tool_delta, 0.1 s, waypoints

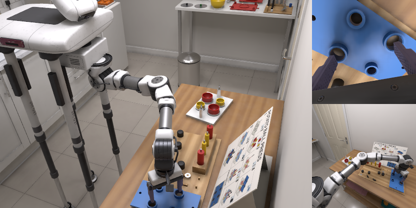R -18 898 691, -1 100 1, -92 0 -39, 101. Base. Camera 967, -3 58 81, 100 6 0

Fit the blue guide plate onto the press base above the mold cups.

R500499501500501500500 B500500500
